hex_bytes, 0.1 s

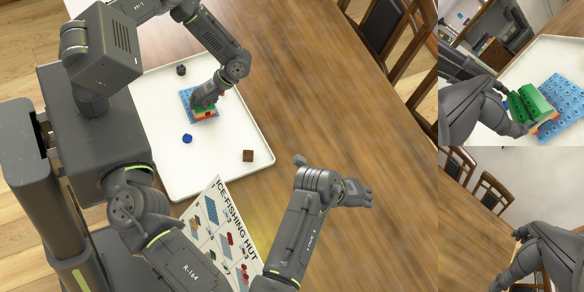R 301 1181 522, 0 100 0, 93 0 36, 81, tips 13 -10 103, 18 89 104, 3 90 105, -11 90 102, -24 88 86. L 7 1536 993, 0 100 -1, 94 0 34, 39, tips 13 -6 105, 13 -76 106, 6 -38 53, -9 -36 47, -18 -35 43. Base. Camera 2377, 3 88 48, 100 -3 0

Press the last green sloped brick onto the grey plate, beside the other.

800800800800800800000800800800800800800800800800800800800800800800814801802800800800B58800800800800800800800800800800800800800800800800800800
